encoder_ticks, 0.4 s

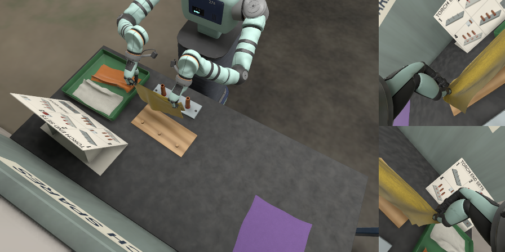R joints 69 30 -34 90 76 -121 90, 592 -100 208, 0 0 -100, 100 -2 0, 0, tips 14 28 104, 18 39 104, 6 39 104. L joints 63 23 -21 90 70 -125 79, 597 116 207, 0 0 -100, -100 3 0, 0, tips 14 -28 104, 18 -40 105, 3 -37 105. Torso joints 278. Base. Camera 1004 391 1028, -38 -19 -91, -48 88 2
2829,2389,1665,3076,2913,674,3073,0,14,28,104,18,39,104,6,39,104,2764,2313,1809,3076,2839,624,2951,0,14,-28,104,18,-40,105,3,-37,105,278,0,0,2048

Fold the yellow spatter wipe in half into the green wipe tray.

2830,2388,1665,3074,2912,674,3073,0,16,54,93,15,22,95,4,32,100,2763,2315,1810,3075,2839,625,2949,0,16,-54,92,15,-21,95,5,-29,100,278,6,-116,2049
